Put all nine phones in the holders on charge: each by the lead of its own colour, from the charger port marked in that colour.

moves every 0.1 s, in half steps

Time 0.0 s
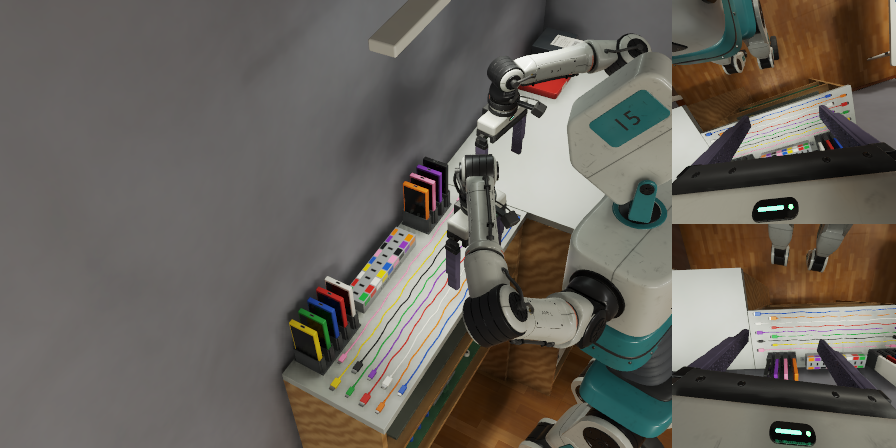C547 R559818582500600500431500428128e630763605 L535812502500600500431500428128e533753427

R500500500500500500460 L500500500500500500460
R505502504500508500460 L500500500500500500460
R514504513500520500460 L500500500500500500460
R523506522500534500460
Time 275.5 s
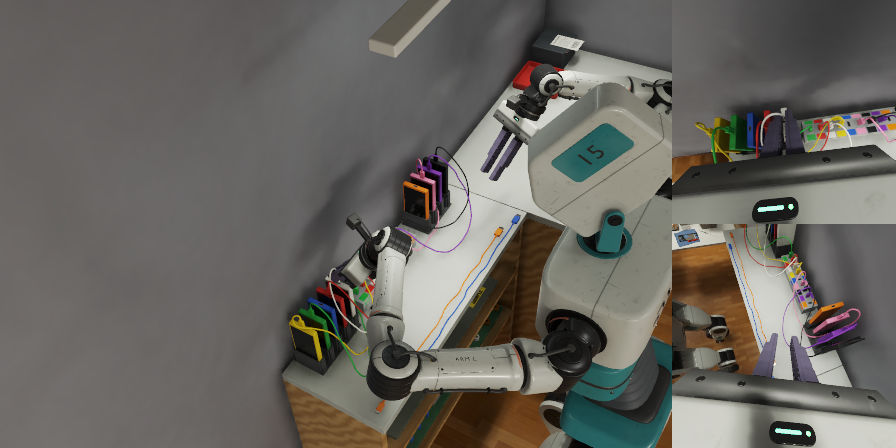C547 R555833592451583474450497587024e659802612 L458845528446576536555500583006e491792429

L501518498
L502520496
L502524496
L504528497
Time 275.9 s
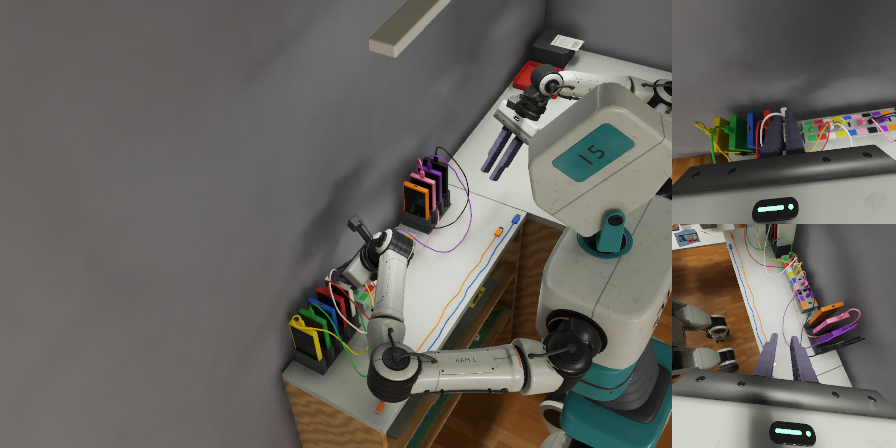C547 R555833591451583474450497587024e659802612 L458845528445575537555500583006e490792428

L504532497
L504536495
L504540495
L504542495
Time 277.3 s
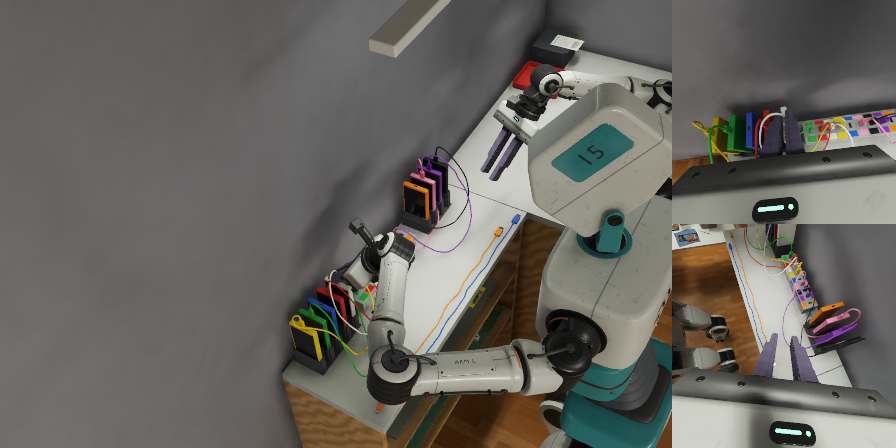C547 R555833592451583474450497587024e659802612 L458846528444574537555499583006e490794428

L499504502500500500509
hold
hold
hold
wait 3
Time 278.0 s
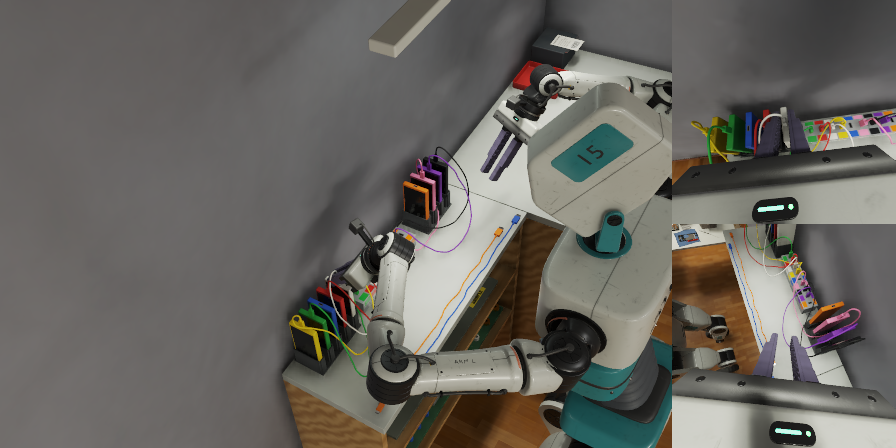C547 R555834592451583474450497587024e659802612 L458847528444574537555499583015e490794428

R505504503504498497500 L507488494
R516518508508492493500 L524468482
R529534514514484484500 L544446472
R542550519519478478500 L563428465
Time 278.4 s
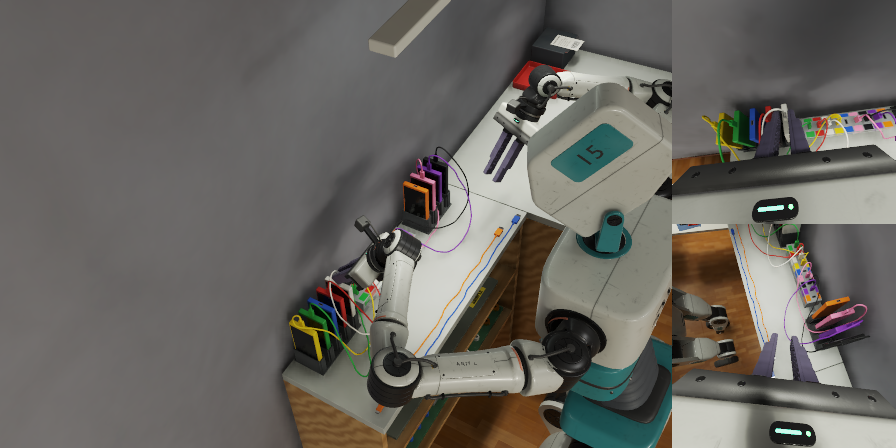C547 R558837593458587476445496583024e658802612 L463840525444574538555499583015e491791425

R544562520523472473500 L582434470498500499505e513458486
R536574517525470470500 L602456484497500496500e510456511
R524582515528470469500 L615480499495500496500e505460537
R513590510528470469500 L616496506495498496500e502464556
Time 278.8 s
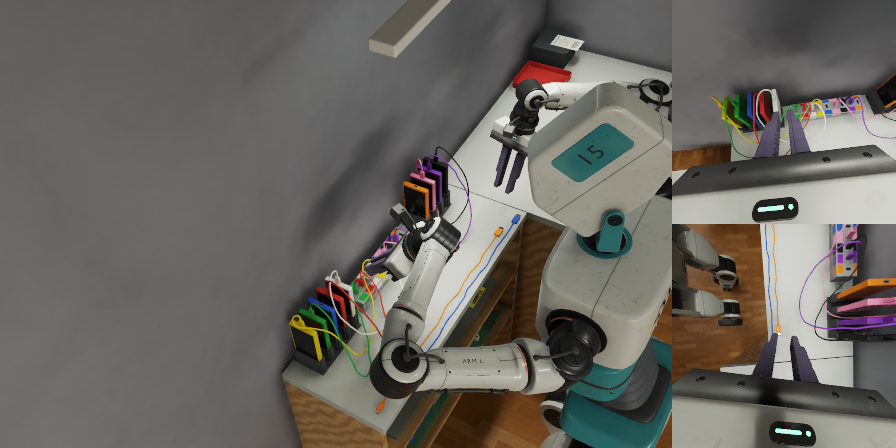C547 R566853597482597487427496568024e651802614 L484830521445575537555500583015e493783426

R505590504524472472500 L603500506e503468559
R501588503519478478500 L579502506497500496500e506474549
R501576503513486486500 L548502505
R502558501 L521500503
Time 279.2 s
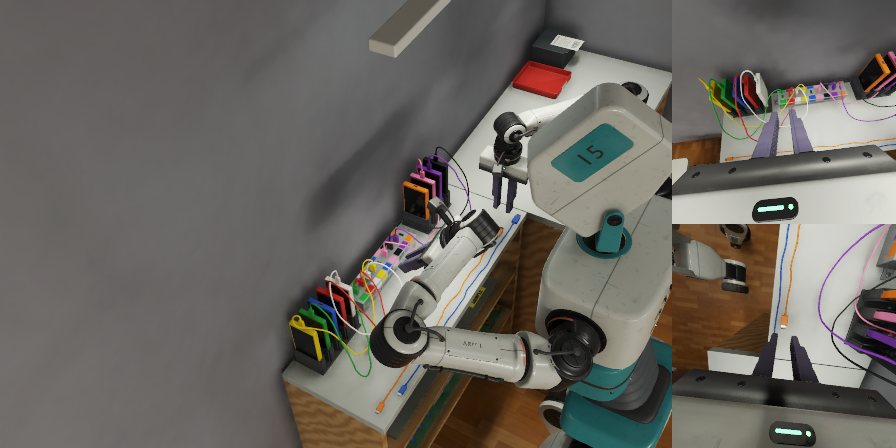C547 R567872598500600499416500555024e639805617 L501830522446577535555500584020e494777436

R500538500 L506500501
R500516500
hold
hold
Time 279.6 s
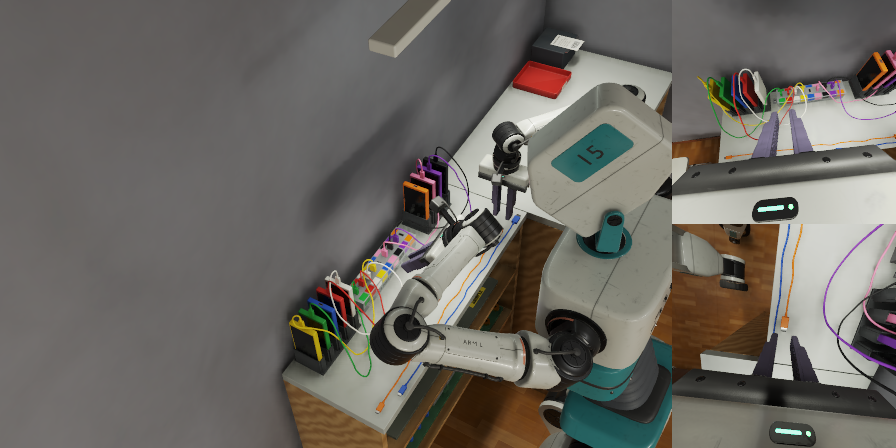C547 R567877598500600500416500554024e639807617 L502830522447577535555500584020e494777437

R500500500
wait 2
R497520492
R495538487500498500500
R494542489
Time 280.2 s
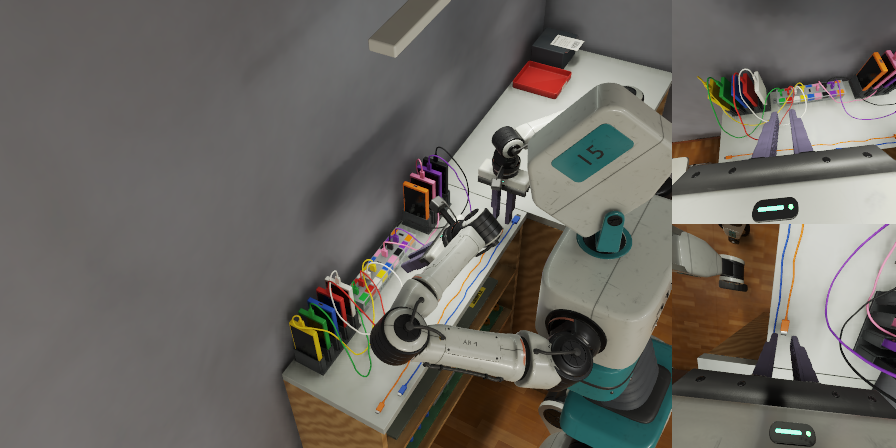C547 R566881596500600500416500554024e638808617 L502830522447577535555500584020e494777436

R494536493
R497530496
R501526498
R501516498
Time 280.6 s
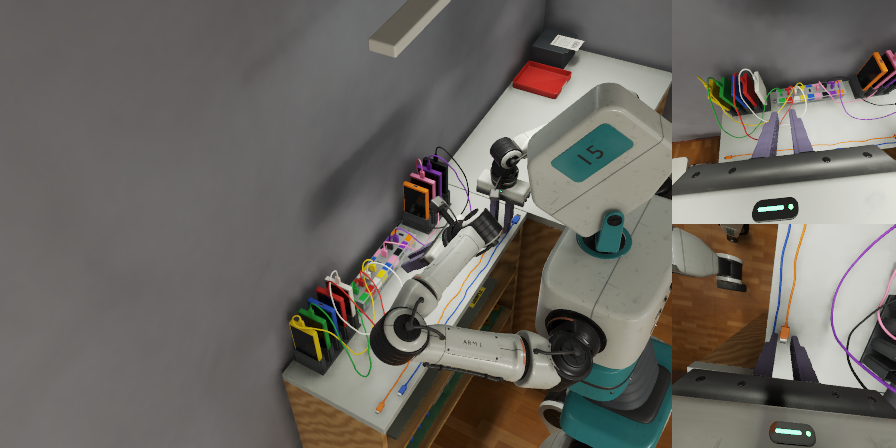C547 R565887595500600500416500554024e637810617 L501830522447577535555500584020e494777436

hold
R500504500
R500504500500500500476
hold
hold
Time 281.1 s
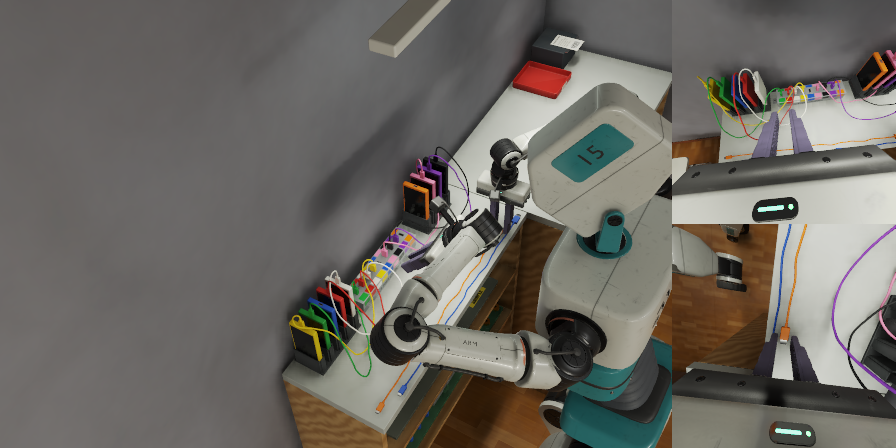C547 R565888595500600500416500554022e637811617 L502830522447577535555500584020e494777436

hold
hold
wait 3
R497476501e502484501
R495444502498500504500
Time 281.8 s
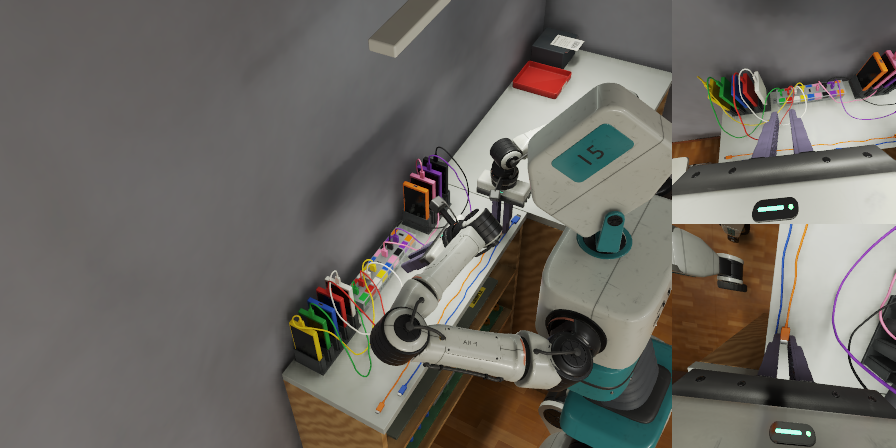C547 R565886595500600500416500554015e637809617 L501830522447577535555500584020e494777436

R488412501489500508500
R480394500478500514500
R470392493467500520500
R464404483460500523500
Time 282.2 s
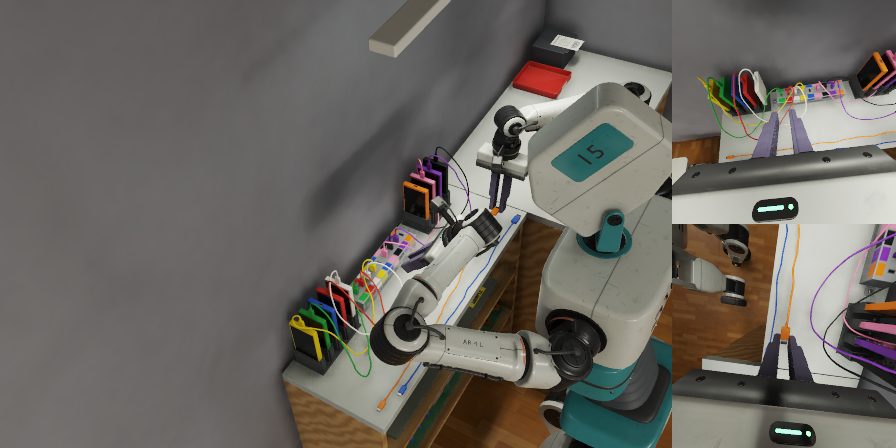C547 R561865595490598485416500554015e642805616 L502830522447577535555500583020e494777436

R461430466457500526500
R458456452454500527500
R457472445453500529500
R457478445453500531500
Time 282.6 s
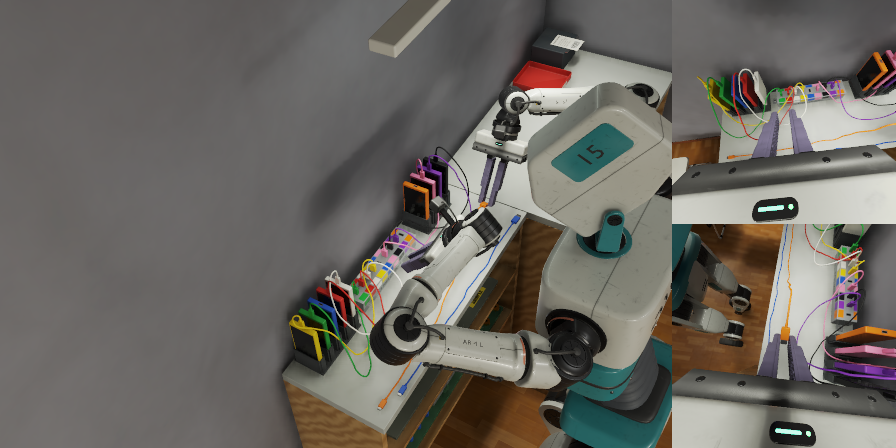C547 R552853586471584454415500553015e646806616 L502830522447577535555500583020e494777436

R459480446453502529500
R458478443453502529500 L503500504500500500505
R458478443455500530500e505520498 L520498518
R460478444455500530500e498522499 L540496536
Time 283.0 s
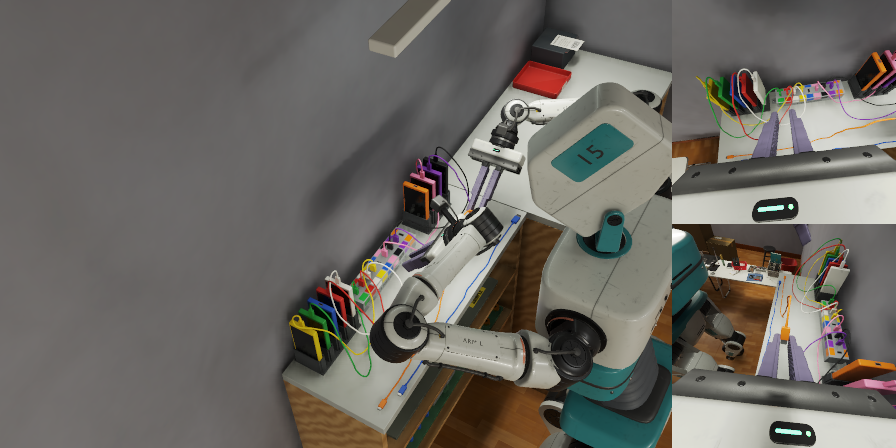C547 R543848573455556430416500554015e648811615 L503830523447577535555500583024e495776439

R459478446453500529500e489532499 L562492556
R459478446453502529500e478542499 L577492567
R463478447456502528500e479546497 L583490574
R466480454462502524500e473546496 L583492574
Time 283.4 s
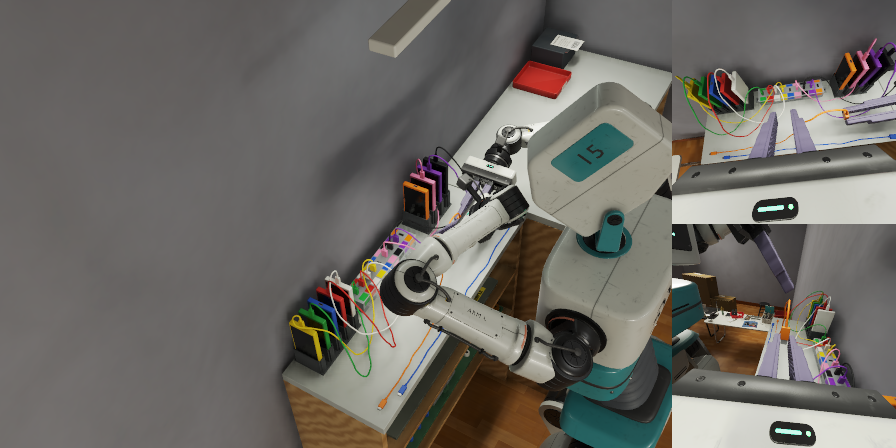C547 R534844562446519418416500554015e645819615 L519828537446577535555500584025e501770461

R474486466472500518500 L583490574
R482490476481500513500 L577494571
R492494489490500507500 L545514560
L505534546
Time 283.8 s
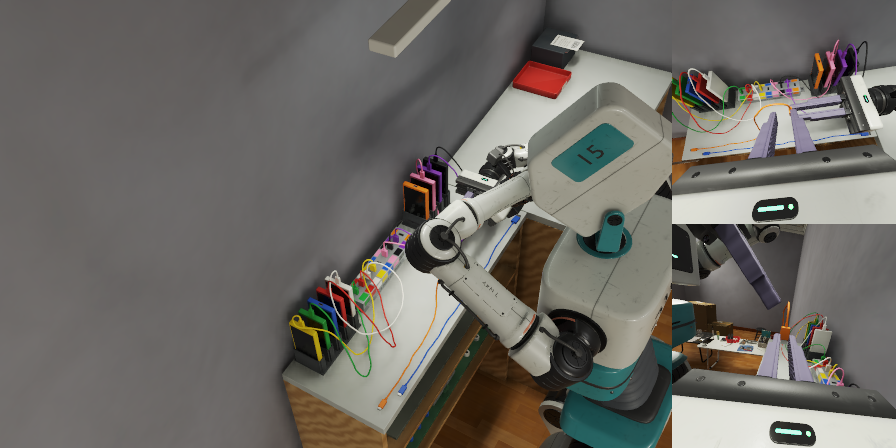C547 R530842557445500416416500555015e640826614 L534828552446577534555501584025e513768480

R498500499500500500500 L483540532
L477534520
L480528515
L482524511
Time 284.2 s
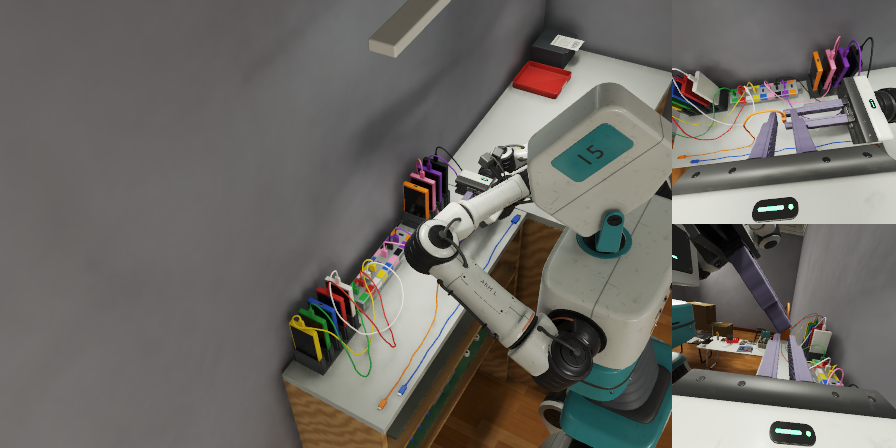C547 R530842556445500416416500555015e640826614 L530836557447577535555500584025e512773482

L489516506
L496506503500500500475
L500500500
hold
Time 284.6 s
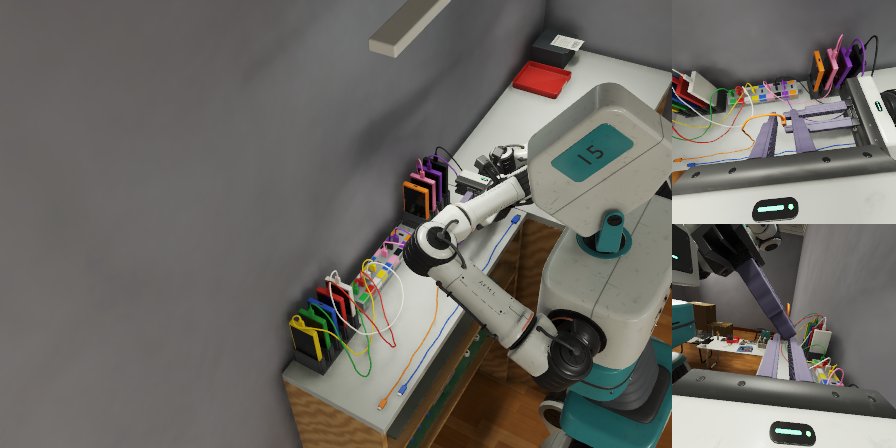C547 R530842556445500416416500555015e640826614 L528838558447577535555500584025e511774483

hold
hold
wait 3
R501500498500500500513
hold
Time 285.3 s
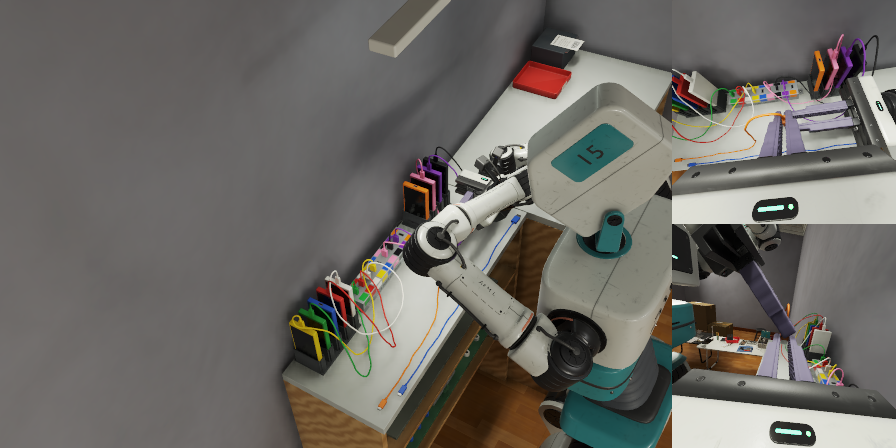C547 R530842557445500416416500555015e641826614 L528838558446577535555500584007e511774483

hold
hold
hold
hold
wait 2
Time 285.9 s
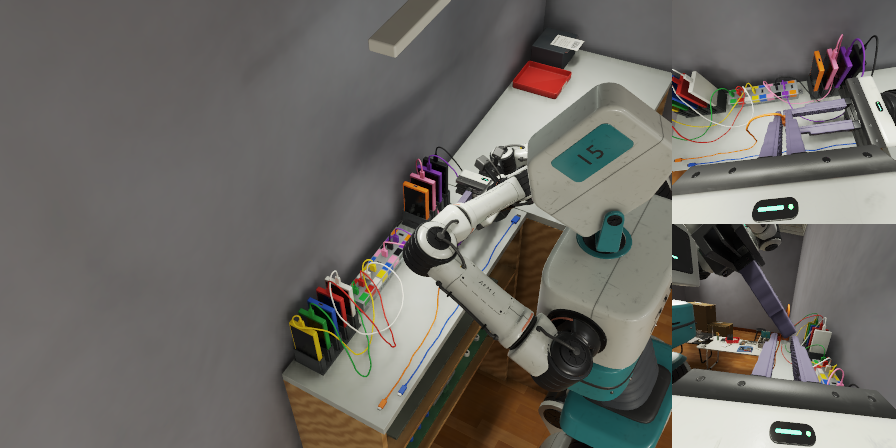C547 R530842556445500416416500555028e641826614 L528838558446577535555500584007e511774483

hold
hold
R508500515
R525500540
R538498560505504494500 L500506513
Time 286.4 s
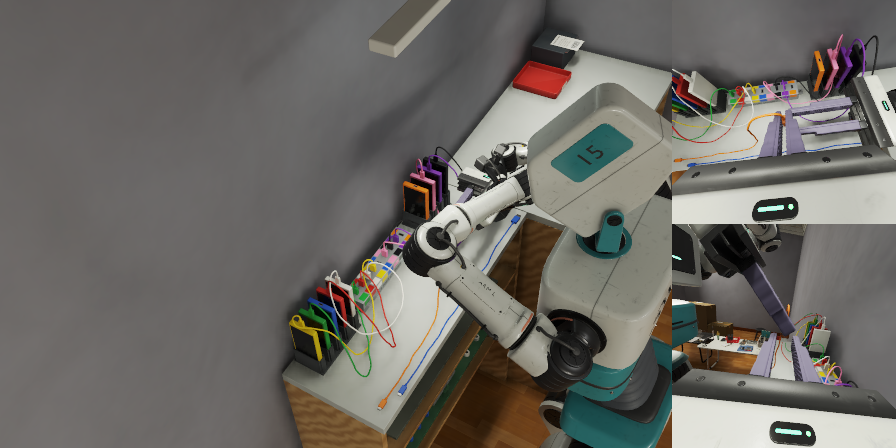C547 R533842560445500416416500555028e643825614 L528838558447577535555500584007e511774482

R544494567517510483500 L498514537
R542488561528516473500 L484530554
R537486553533520467500 L462550562
R532486546537522464500 L446562559
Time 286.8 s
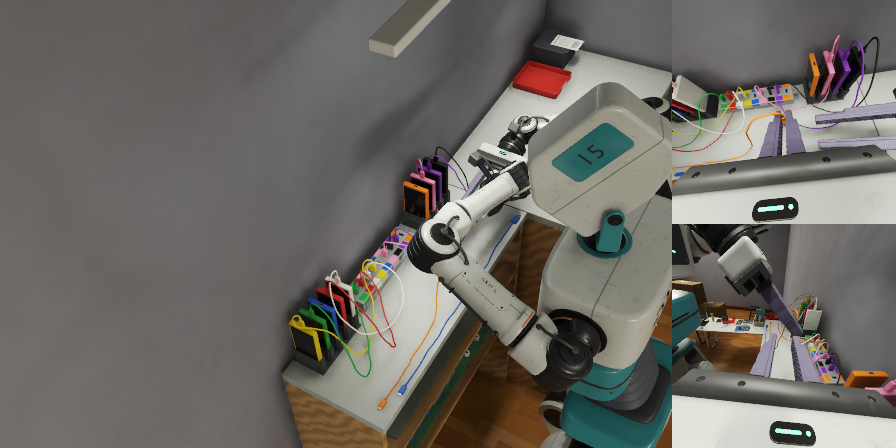C547 R542839573438525425423504564028e657813613 L525844568446577534555501584007e513779488

R531486543537524462500 L438566553
R532484546537524462500 L443558542
R533484548537524462500 L458542529
R532486546535524463500 L476526518
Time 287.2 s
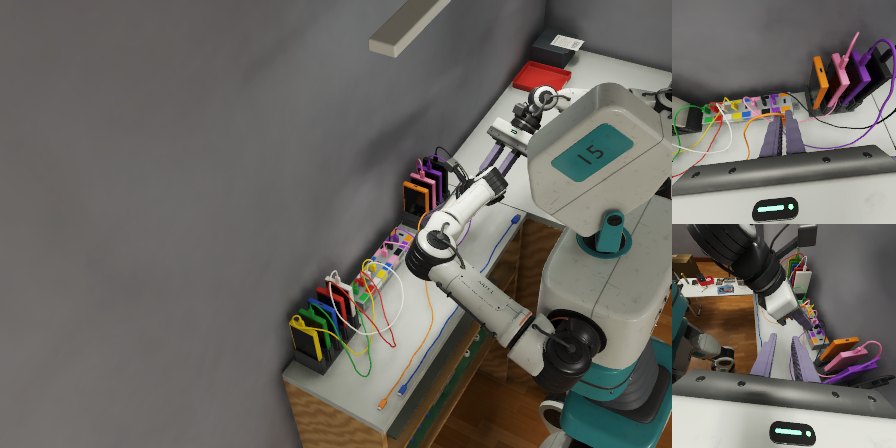C547 R548836582438557445435503576028e664807610 L514855577446577534555500584007e512788491

R529488542534522465500
R523490537529518471500
R516492527521514479500
R510496516513508486500 L498500499
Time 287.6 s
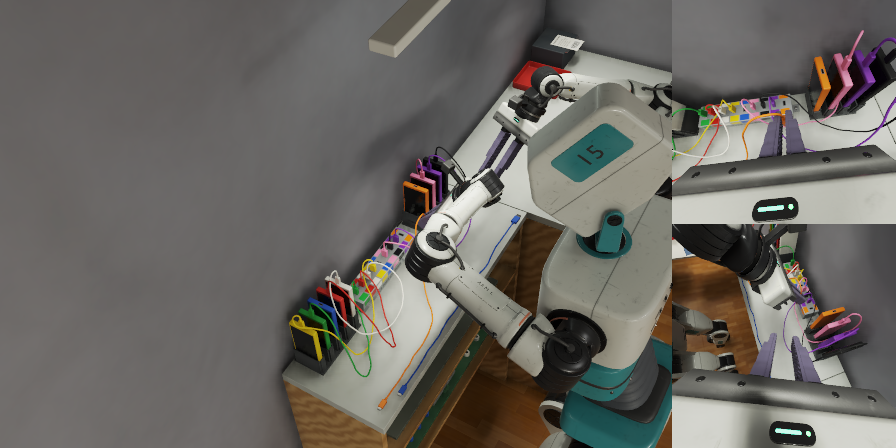C547 R554834591449581472449498586028e659805612 L512858578446577535555500584007e512789491

hold
hold
hold
L476504518
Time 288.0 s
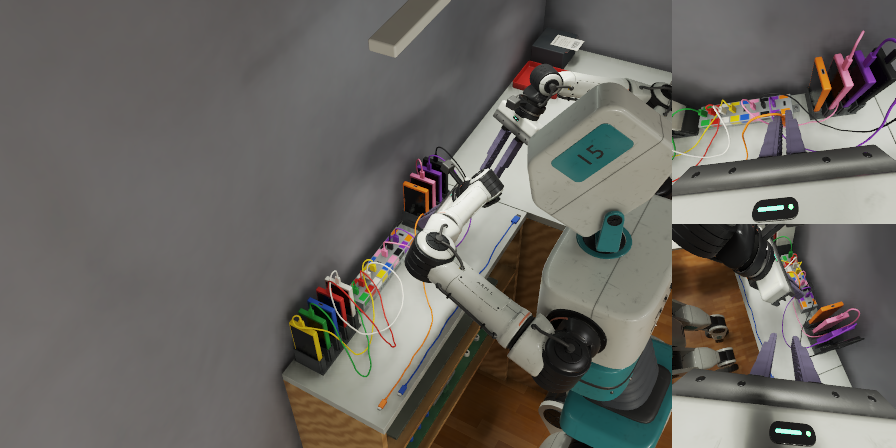C547 R555833592451583475450497587028e658804613 L512858578446577535555500584007e512789491

L454512534
L447526539
R500500500 L452538533502500501500
L462546524
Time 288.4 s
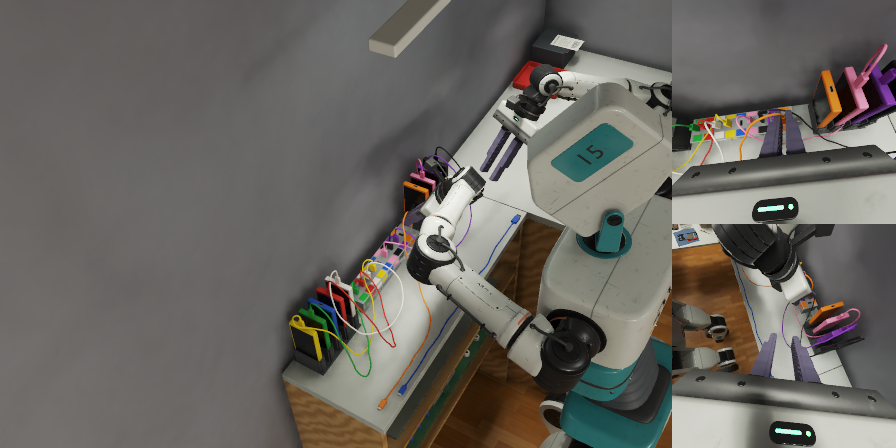C547 R555833592451583474450497587028e658805613 L502863586447577534555500584007e513794493

L473548516
L480540510
L485526508e506508507
L492512503e503502504
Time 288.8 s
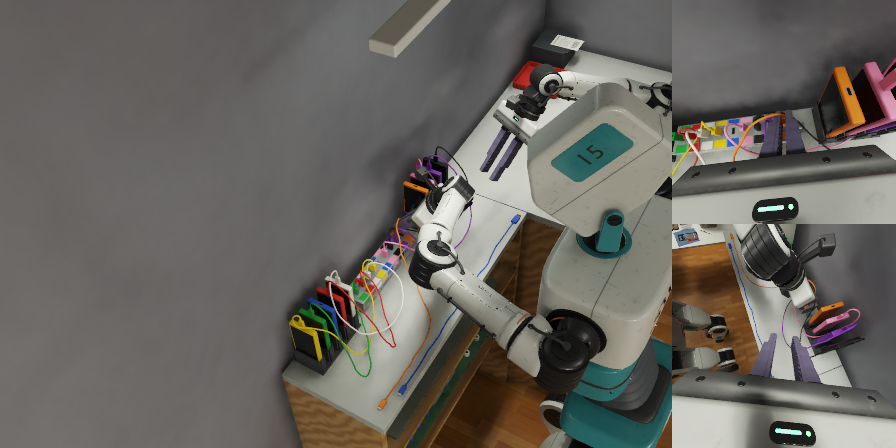C547 R555833592451583474450497587028e658804613 L497871589446577535555500584007e514799495

L499504502
hold
L500500500
hold
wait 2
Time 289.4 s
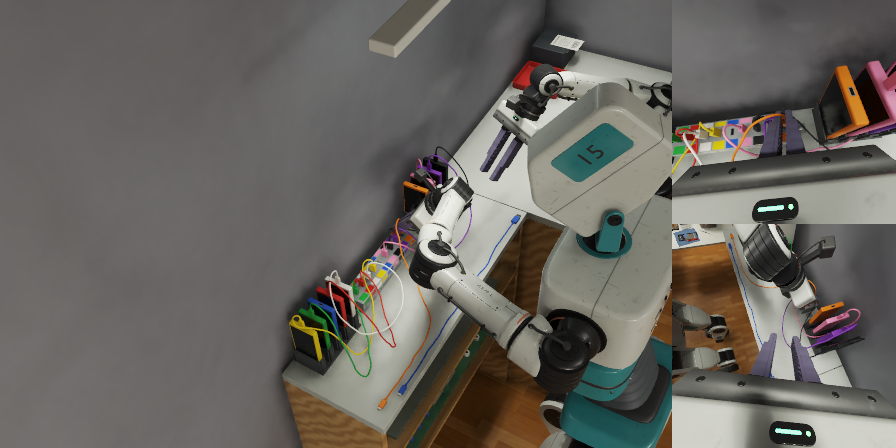C547 R555833592451583474450497587028e658804613 L496872589446577535555500584007e514800495

L500504500
L500508500
L500512500
L501514498
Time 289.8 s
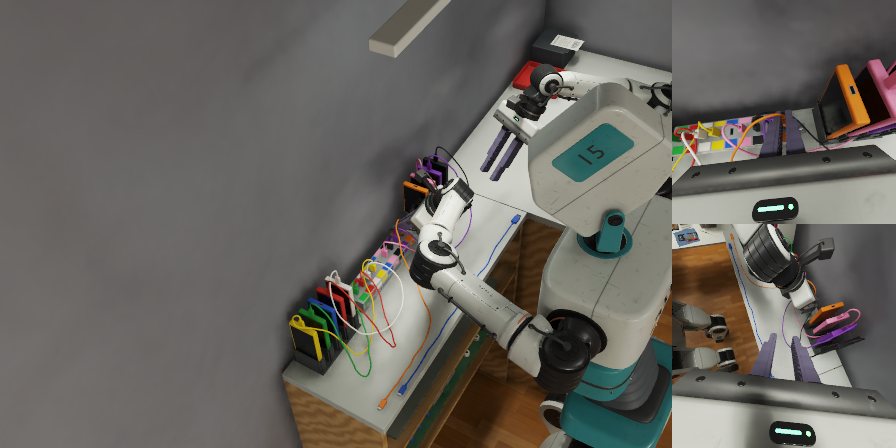C547 R555833591451583474450497587028e658804613 L497872589446576536555500584007e514800495

L501518498
L501522498
L501520498
L501524498
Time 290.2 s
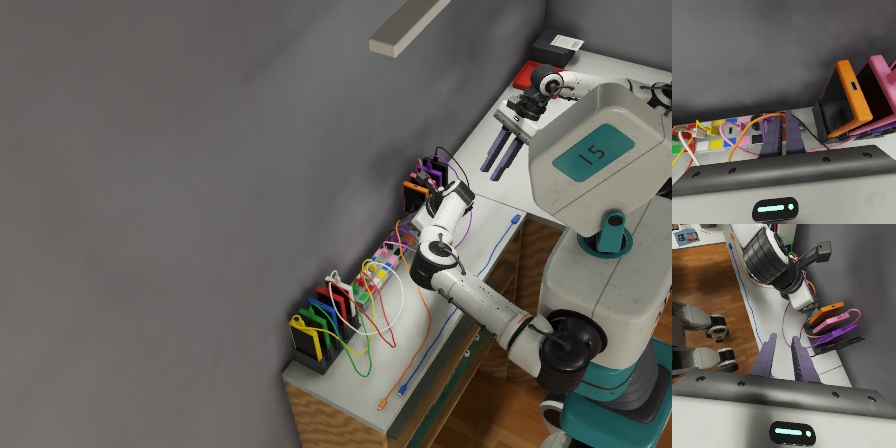C547 R555833591451583474450497587028e658804613 L497873589445576536555500584007e514801495

L503528499
L504528497
L504528497
L504532495
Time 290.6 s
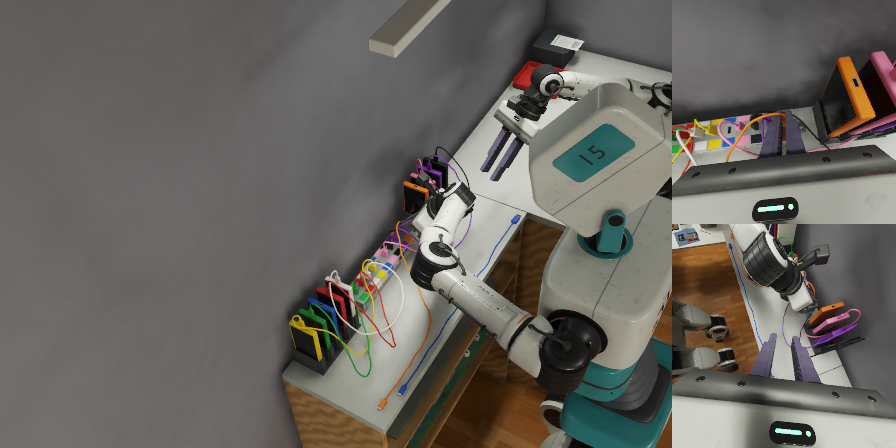C547 R555833591451583475450497587028e658804613 L497874589445575536555500584007e514802496

L506536496
L506542496
L497504501499500497500
hold
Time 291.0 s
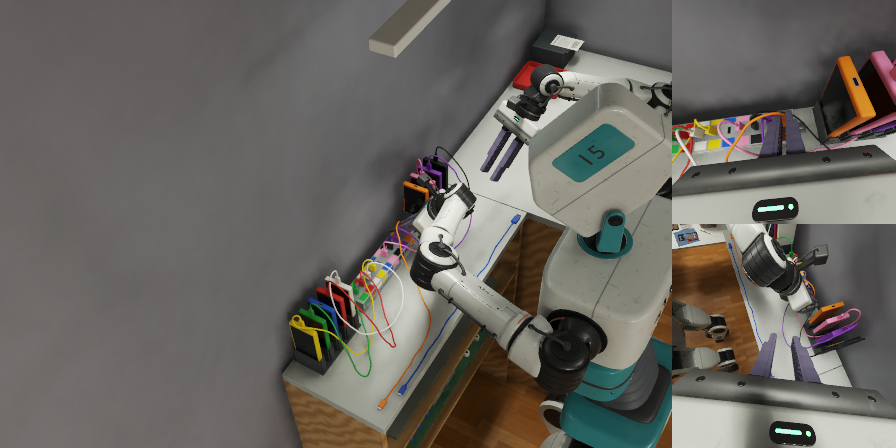C547 R555834592451583474450497587028e658804613 L497875589445575536555500584007e514802495

L500502500497500496500
hold
hold
L500502500
L501502498499500497510
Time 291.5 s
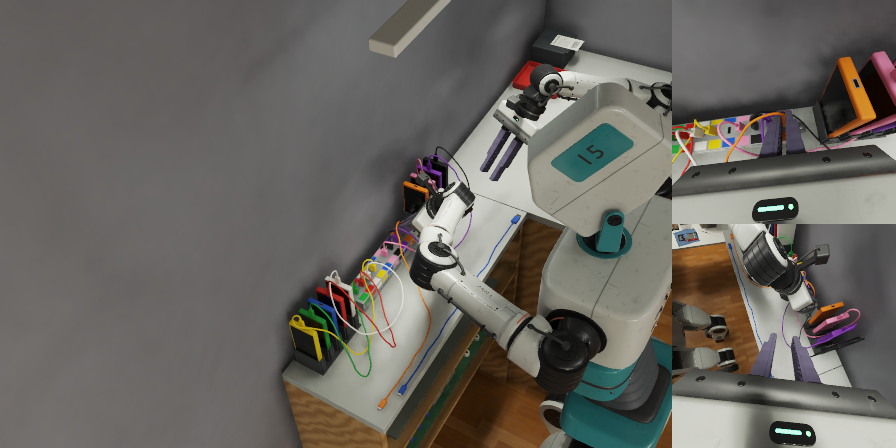C547 R555833592451583474450497587028e658804613 L497875589445576536555500584007e514802495

L501502498497500496509
hold
L500500500500500500500
L504492497
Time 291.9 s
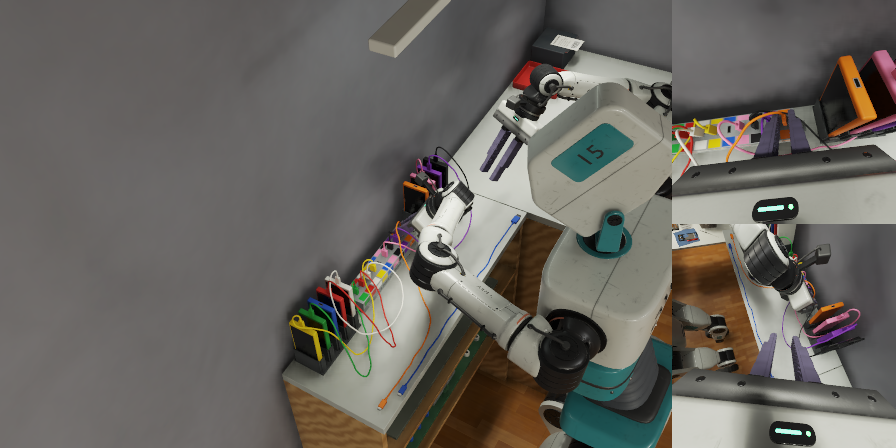C547 R555833592451583474450497587028e658804613 L497875588446577535555500584016e514802495

L519472487
L539446474
L556422464
R497500496500504500492 L565410455
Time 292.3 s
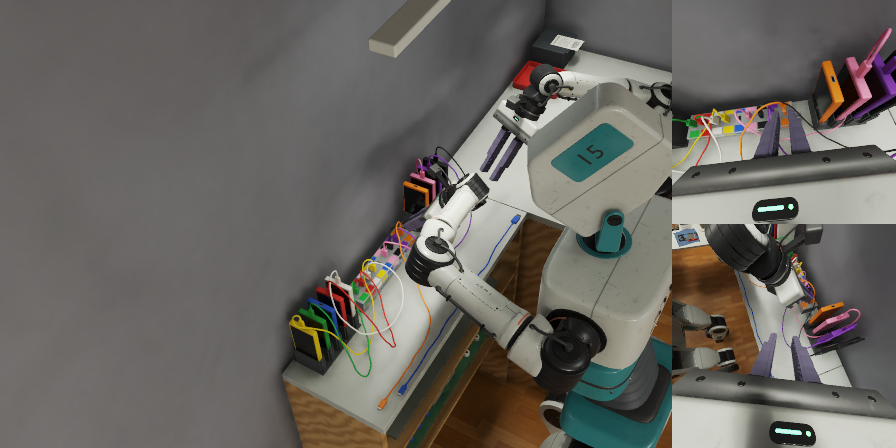C547 R554833592451583474450497587028e658804613 L506862582446576536555500584016e512794492

R490500489499512502500 L566406449498502499500
R481496478501524503500 L556412438495508497504
R471494467500536504500 L532432411488518497500
R462494458498544504500 L509452390482530496500
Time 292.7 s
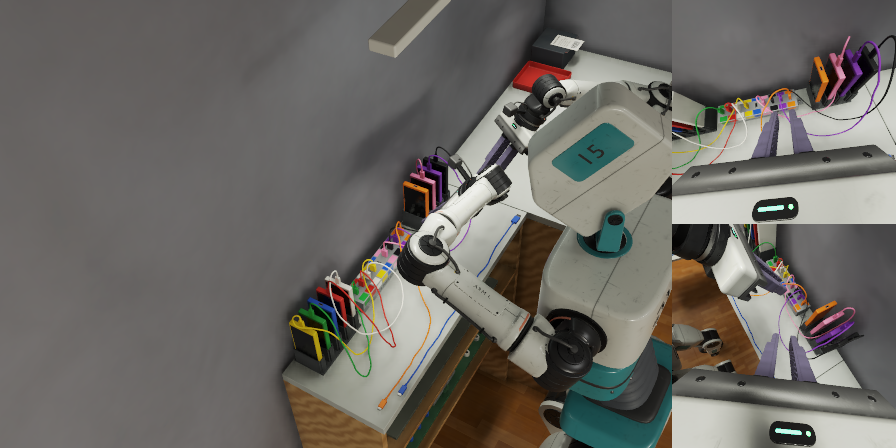C547 R550833586445582485470496595020e656804613 L516845566451579537563503578020e508781483

R458496454498550504500 L492466379480536495500e445466382
R456496453499552506500 L484474378478538494500
R458494452499554506500 L476484376476540495500
R458494454497554505500 L469494377476540495500
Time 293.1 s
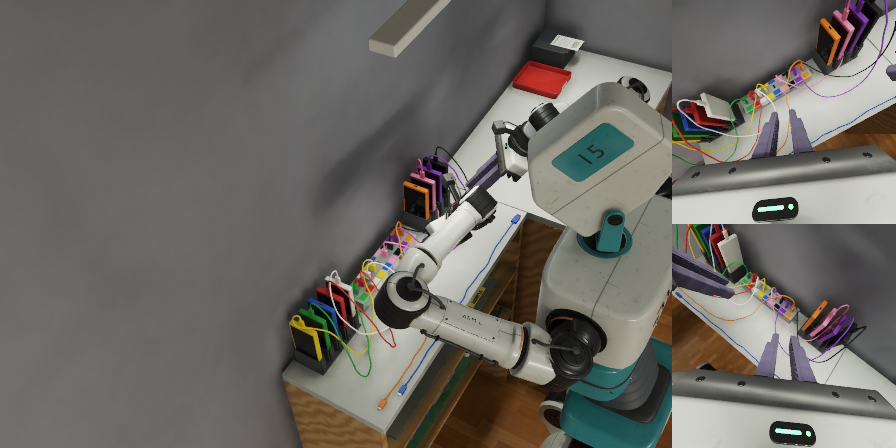C547 R540831576440580508508496600020e639801617 L512840540464586537583512555020e496777456

R458494454497554505500 L459502379478540494500
R459494455497552505500e362456478 L455510380478540494500
R462492458497548505500 L453514379477540494500
R468494465499542506500 L452514381476540495500
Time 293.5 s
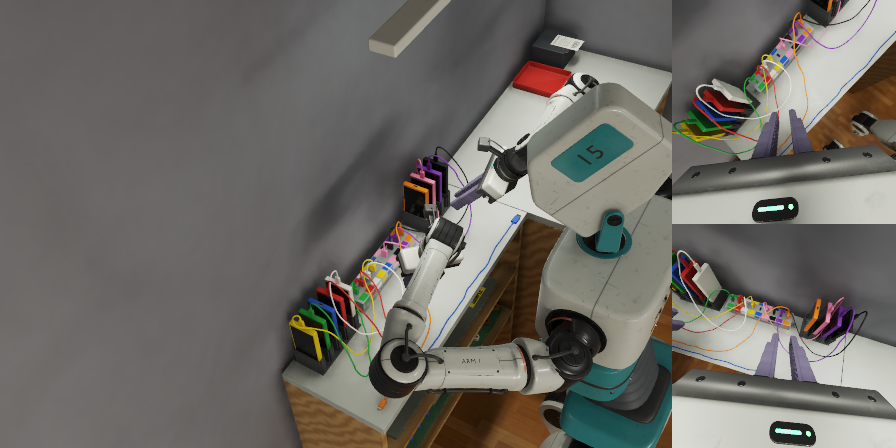C547 R532830567444578529544498590020e610793612 L502841514477592531596515526020e493784425

R477498474500530504500e422470464 L451512382478540496500e525532386
R486498482498520504500e455474473 L451512382478540494500e532530398
R495498491 L451512382478540494500e534532412
L453516383478540496500
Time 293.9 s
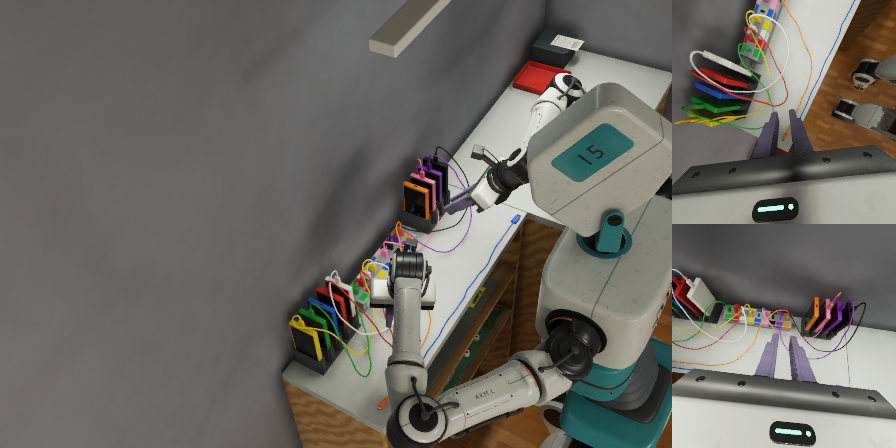C547 R529830563446577535555500584020e598788607 L491844488489597522599513494020e499792402

L452524385478540496500
L453540392476542495500
L454566408476544495500
L459590428476542495500
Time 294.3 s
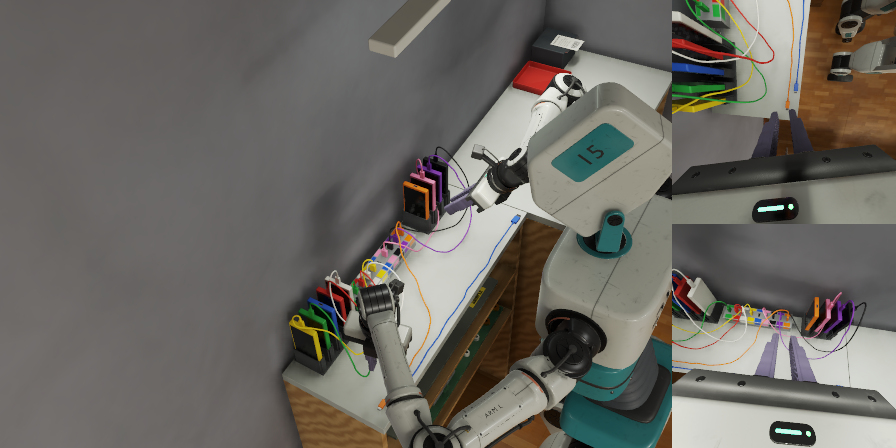C547 R529830563446577535554500584020e598788607 L481855467498600508592505461020e505798391

L465604446479536497500
L475602464485528500500
L487582481491514500500e496512505
L496554494e498502504
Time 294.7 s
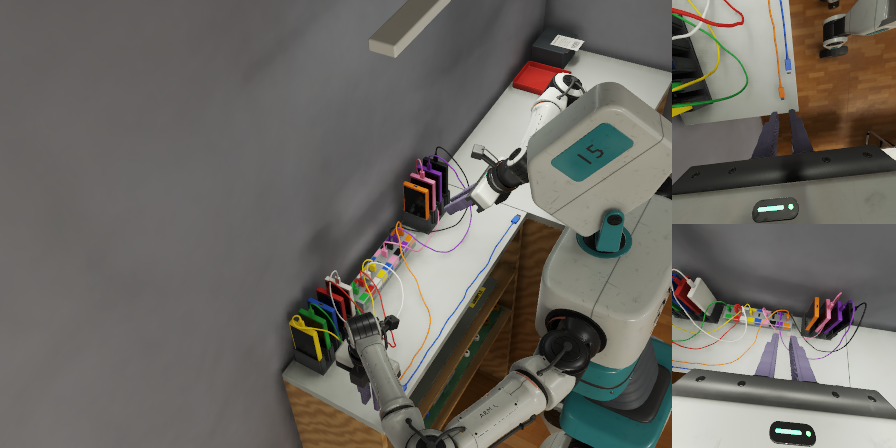C547 R529830563446577535554500584020e598788607 L477875460500600499585499447020e505803391

L500526500
hold
hold
hold
hold
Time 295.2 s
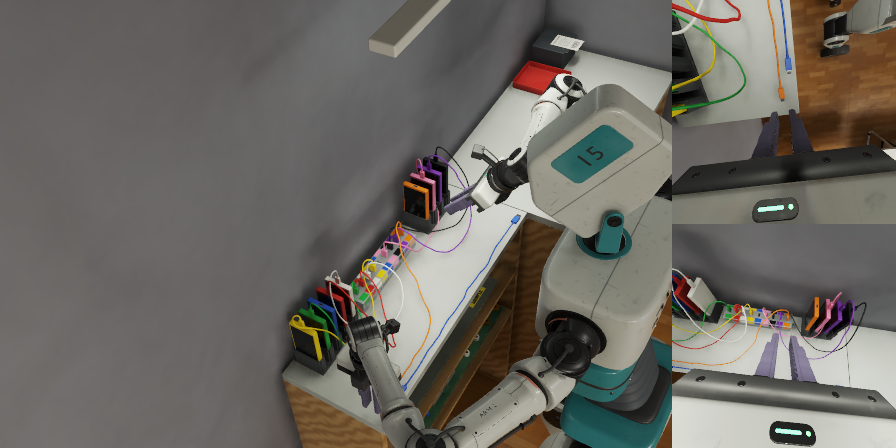C547 R529830563446577535554500584020e598788607 L477877460499600499585500447020e505803391

L508516512502502501500
L514534522
L514540522501502498500
L508538515
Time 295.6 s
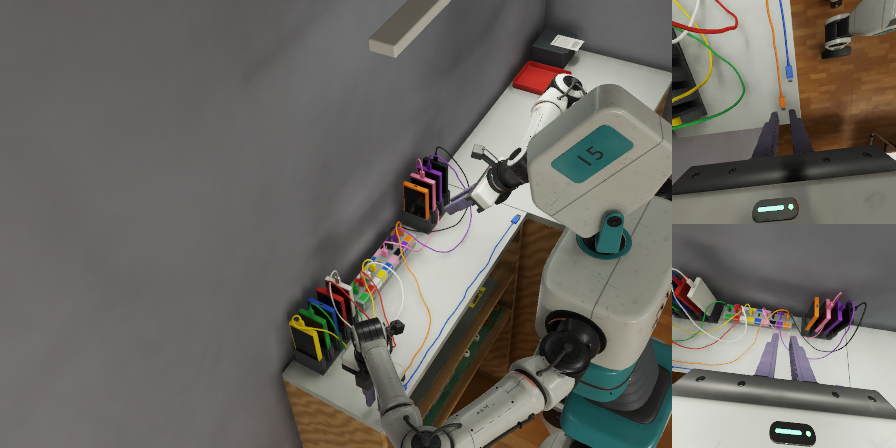C547 R529830563446577535554500584020e598788607 L479881463499600499584500446020e503804393

L505534509
L501526503502500501500
L500516500
hold
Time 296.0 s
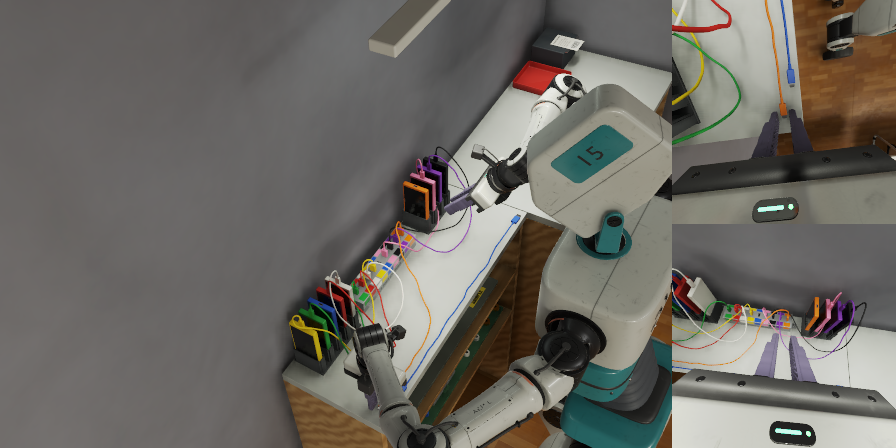C547 R529830563446577535554500584020e598788607 L480888465499600500584500445020e502805394

hold
L500498500500500500480
hold
hold
hold
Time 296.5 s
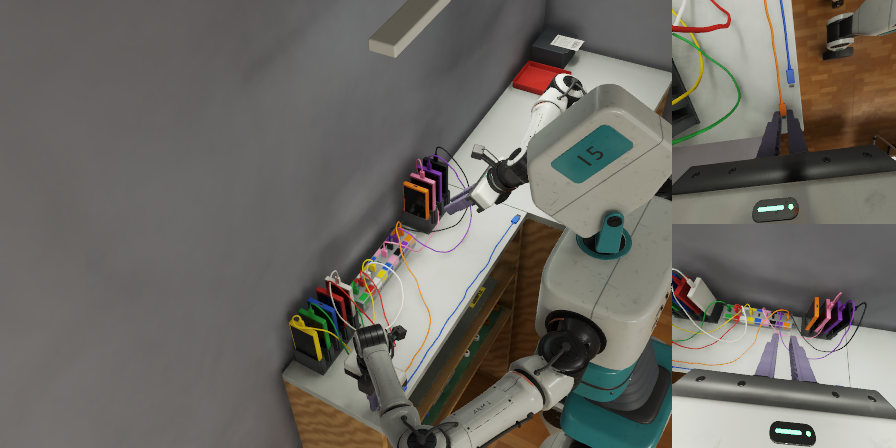C547 R529830563446577535554500584020e598788607 L480888464499600500584500445011e502805394

hold
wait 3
L499472502
L498440504504500497500
L496412509512500492500
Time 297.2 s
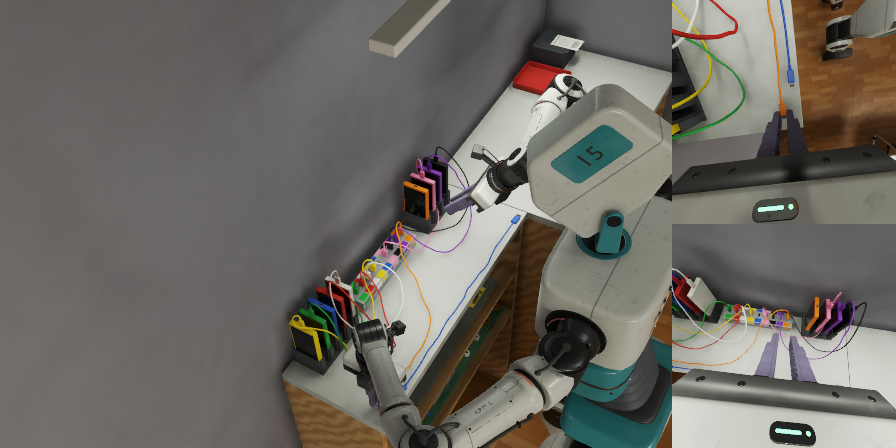C547 R529830563446577535554500584020e598788607 L480884465499600501584501445011e503804393

L493396519522500486500
L496394531530500479500
L504404544539500474500
L520430560544500472500
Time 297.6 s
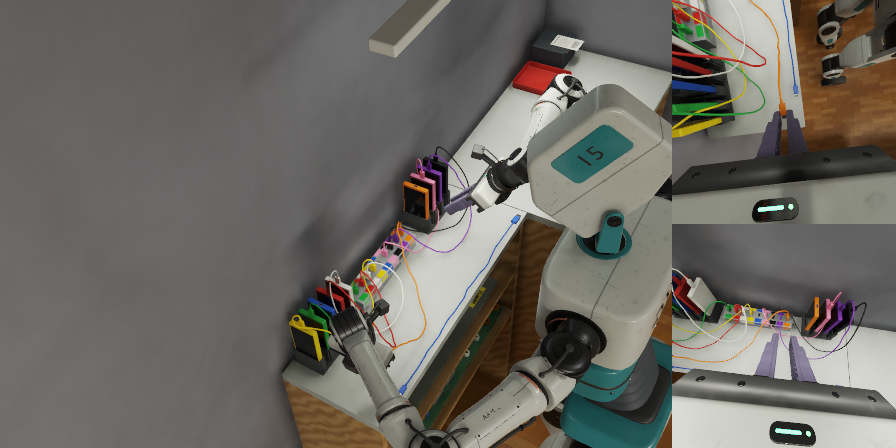C547 R529830564446577535554500584020e598788607 L479860471514596523584500446011e505802390

L533456571545500470500e506500492
L542474577545500470500
L543478578547500471500
L543480578547500471500
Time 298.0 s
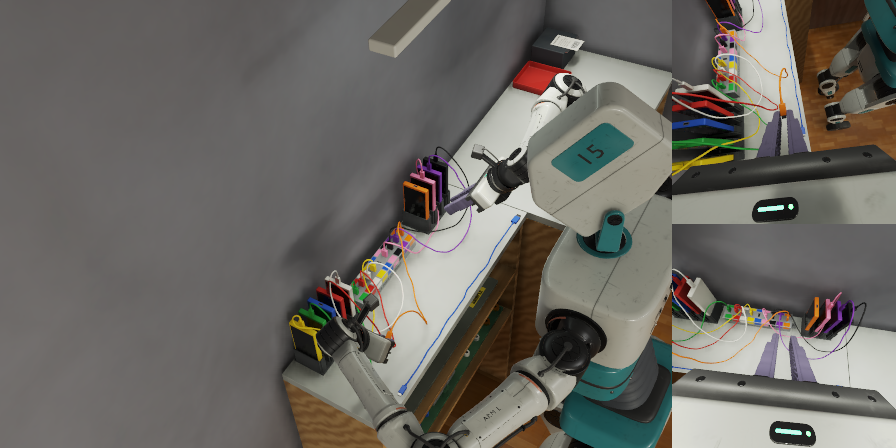C547 R529830564446577535554500584020e598788607 L488852487534578552584500445011e506803389

R497500496500500500505 L543478578547500471500
R491498476e481470478 L545478578547500471500
R484496449e462452463 L546478577547500471500
R475492420e443438438 L544478576547500471500
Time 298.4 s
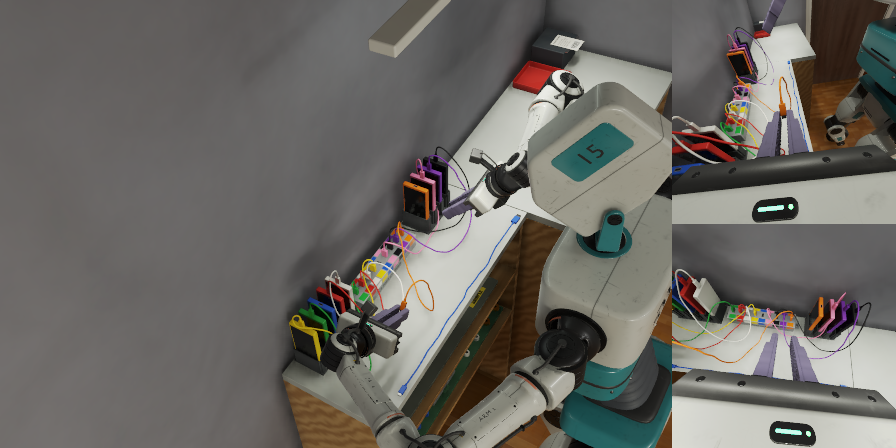C547 R527829558446576535554500584025e594782603 L498847504548547574584500445011e505808391

R470492402e427446420 L544478576547500471500
R468492394e425456410 L540480571544498472500
R468492393e437452402 L535482563539498474500
R468492394e447458400 L527486546529500480500
